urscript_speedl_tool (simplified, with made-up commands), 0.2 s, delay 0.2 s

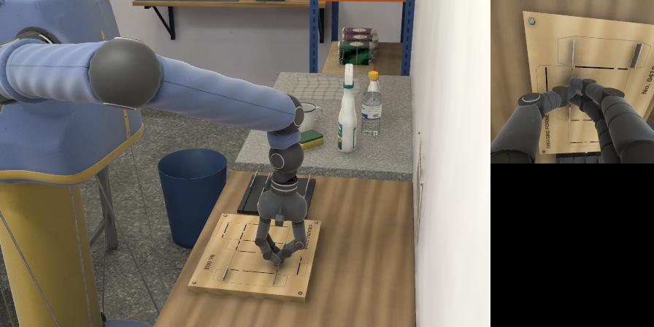R 47 893 1331, -7 100 3, -97 -8 21, 0, tips 0 -5 174, 15 3 176, -15 3 176. Base. Camera 936, -2 44 90, 100 4 0

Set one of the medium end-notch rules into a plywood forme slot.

speedl(in_tool([-0.123, 0.001, -0.065, 0.00, 0.00, 0.00]), a=5)
rq_move(235)
set_thumb([0.000, -0.058, 0.020])
set_index([0.000, 0.051, 0.013])
set_middle([0.000, 0.055, 0.013])
set_base([0.000, 0.000, 0.00])
